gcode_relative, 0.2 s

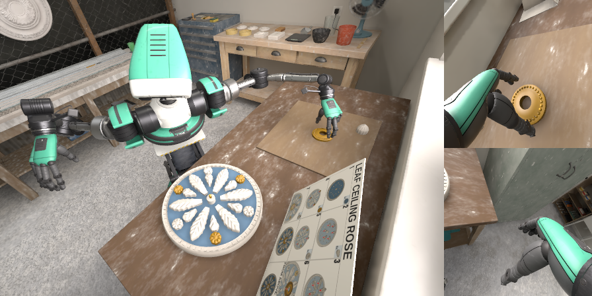R 284 -414 1021, -2 2 -100, 93 -36 -2, 96, tips 15 -12 123, 21 106 124, 4 107 126, -12 107 121, -28 104 102. L 439 621 853, 1 -1 -100, -95 30 -1, 96, tips 16 12 123, 24 -105 125, 7 -106 125, -10 -40 66, -21 -39 59. Base. Camera 930 -107 1486, -68 27 -68, 45 89 -10

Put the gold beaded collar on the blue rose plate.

T2 G91 G1 X0.8 Y-0.2 Z-2.7
